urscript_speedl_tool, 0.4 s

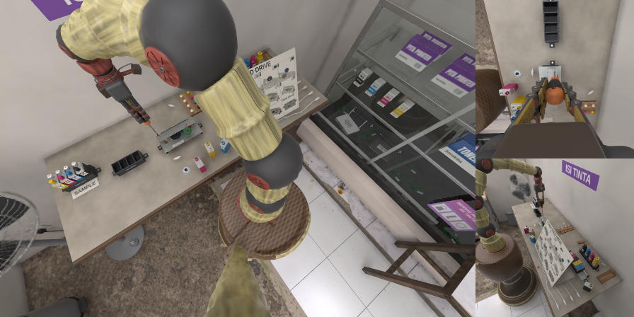R -384 556 427, 0 100 1, -59 0 81, 31. Base. Camera 1653, -1 92 39, 100 1 0

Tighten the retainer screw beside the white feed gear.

speedl(in_tool([0.001, 0.001, 0.009, -0.01, 0.00, -1.65]), a=5)
rq_move(212)
set_base([0.000, 0.000, 0.000])
